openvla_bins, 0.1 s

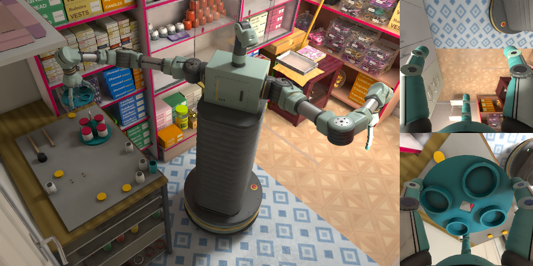R -633 -188 1651, -3 71 70, 86 38 -35, 142, tips 0 -86 143, 76 43 142, -76 43 142. L 735 6 1481, -3 71 70, -94 -26 23, 142, tips 0 82 147, 71 -41 147, -71 -41 147. Base. Camera 1270, 3 -71 -70

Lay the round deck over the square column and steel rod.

128 128 128 128 128 128 255 128 128 128 128 128 128 128 128 128 128 128 128 128 128 128 255 128 128 128 128 128 128 128 128 128 128 128 128
